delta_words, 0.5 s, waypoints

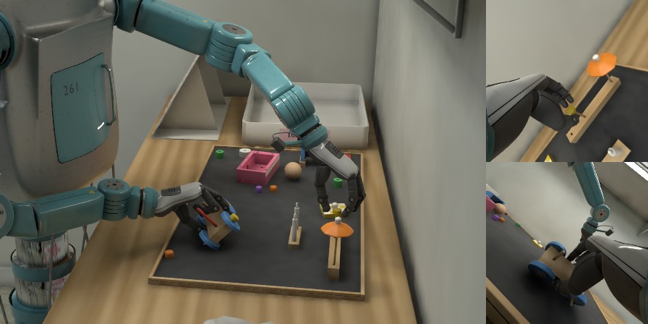R -49 740 1532, 69 72 10, 71 -70 10, 26, tips 15 20 124, 15 77 125, 6 45 63. L 197 688 1491, 0 100 0, -92 0 38, 26, tips 15 -26 124, 24 -67 125, 6 -68 125. Base. Camera 791, 0 37 93, 100 -1 0

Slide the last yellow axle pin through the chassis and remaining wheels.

R down 3 tipaway 0 close 15t502517497i502478495m500500500 L right 0 close 17t500493500i500509500m500511500 B500500500
